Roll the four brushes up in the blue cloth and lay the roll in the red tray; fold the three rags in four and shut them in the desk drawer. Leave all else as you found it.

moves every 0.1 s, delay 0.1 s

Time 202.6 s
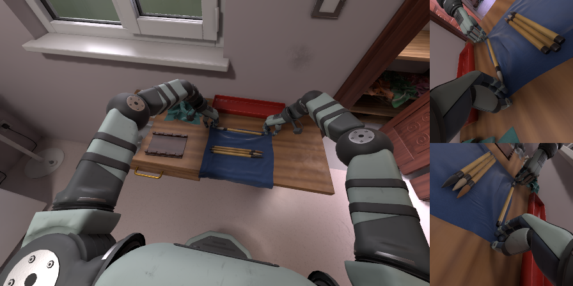C555 R562649368512599495410513542010t513528605i518551605m504550605r489551602e576576297 L492650378487599498401487491010t512472605i518449605m503450605r490449602e448571319 E510555

R501502505 L501501506
R501502505 L500502506
R501502505 L501502505
R501502504i500503501 L501502505i500498501
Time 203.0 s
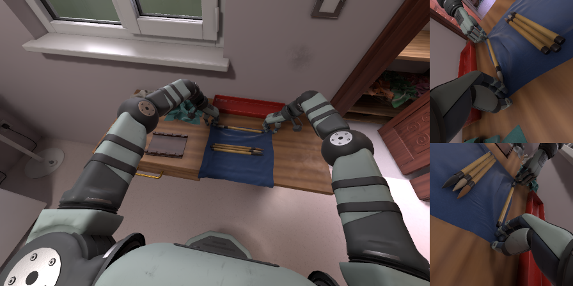C555 R563649371512599495410513542010t513528605i517551605m504550605r489551602e570579299 L493651381487599498401487491010t512472605i518448605m503450605r490449602e452575319 E510555

R501502504 L500502505
L500502503
hold
Ri501503501
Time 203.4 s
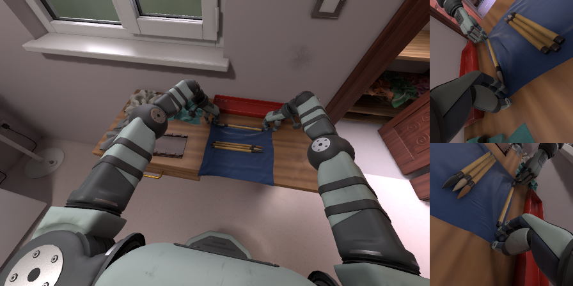C555 R563649374512599495410513542010t513528605i517551605m504550605r489551602e565585299 L493651384487599498401487491010t512472605i518449605m503450605r490449602e457579319 E510555

hold
L499499498t500501500i500496501m500499500r500499500
L498491497500497498500t500504500i500492501m500495500r500495500
L498482496501494496500t500507500i500489501m500493500r500493500
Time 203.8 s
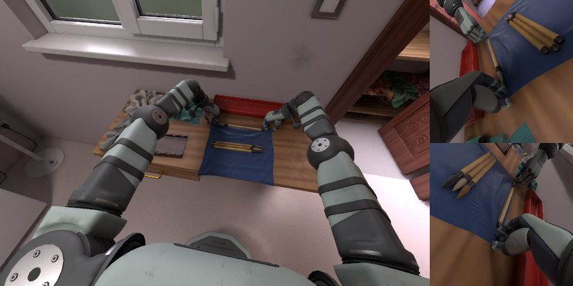C555 R563649374512599495410513542010t513528605i518551605m504550605r489551602e565585299 L493650384487599498401487491010t512472605i518449605m503450605r490449602e457579318 E510555

R500502496 L498480495502491496500i500495500
L500486496501490496500i500500499
L503492497501488497500
Ri500504501 L505495498501486498500
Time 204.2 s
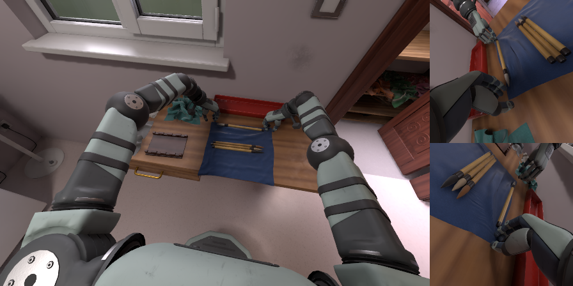C555 R563649374512599495410513542010t513528605i518550605m504550605r489551602e565585299 L493644383492600499402492481024t512478605i518440606m503443605r490442602e446570319 E510555

L508496497501485499500
L511496497501485499500
L514497496501485499500
Ri499504501 L516498496501485498500
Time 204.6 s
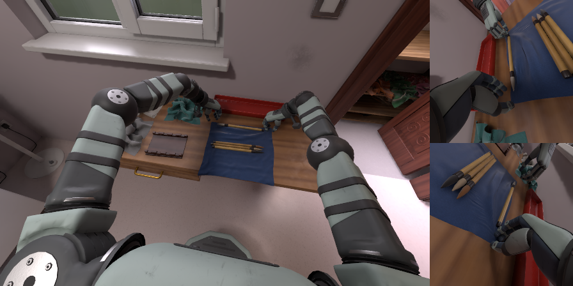C555 R563649374512599495410513542010t513528605i518550605m504550605r489551602e565585299 L497642382495600499409495459024t512479605i518442605m503443605r490442602e441567319 E510555

L517498496501485498500
L517499495501485499500
L519499495501485499500e509505501
Ri500504501 L520499495500485499500
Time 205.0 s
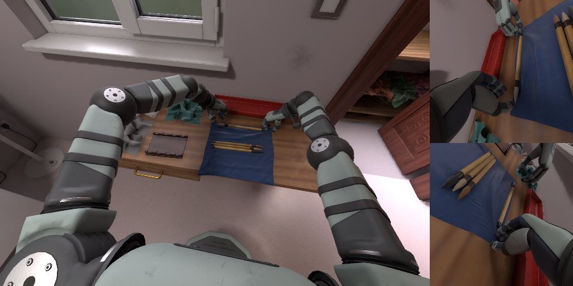C555 R563649374512599495410513542010t513528605i517550605m504550605r489551602e565585299 L504641381497600499420497440024t512479605i518442605m503443605r490442602e442566319 E510555

L519499496500485499500
Ri501504501 L519499496501485499500
L519500495501485499500
L518500496501485499500
